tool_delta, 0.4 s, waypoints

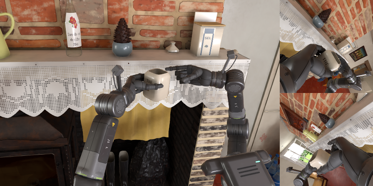R 146 297 785, -91 0 -40, -40 0 91, 72, tips 16 -12 123, 15 105 124, 6 43 75, -10 40 66, -21 38 61. L 63 314 744, 92 3 40, 40 -1 -92, 72, tips 15 -5 125, 21 -92 126, 4 -92 125, -12 -91 121, -27 -88 110. Camera 1968, 2 44 90, 100 -4 0

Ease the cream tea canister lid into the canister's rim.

R504511492493499501481t500516502i500490502m500500500r500500500l500501499 L500500500500500500485t503462494i500525499m500514499r500507501l500500500
